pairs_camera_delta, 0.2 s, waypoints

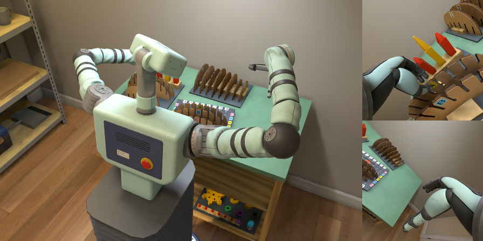R 328 -117 1203, 0 75 67, 45 -60 67, 81, tips 13 -10 103, 18 89 104, 3 90 105. L -170 -264 1868, 4 68 73, -41 68 -61, 14, tips 13 -26 104, 18 -53 106, 3 -53 105. Base. Camera 1190, 0 -74 -67

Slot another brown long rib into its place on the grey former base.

R: position x=+0 y=+0 z=+0 rotation rx=+0.0 ry=+0.0 rz=+0.0 | L: position x=+1 y=+11 z=+10 grip=-1 thumb thumb_x=+0 thumb_y=+0 thumb_z=+0 index index_x=+0 index_y=+0 index_z=+0 middle middle_x=+0 middle_y=+0 middle_z=+0 | base forward=+0 left=+0 turn_left=+0.0
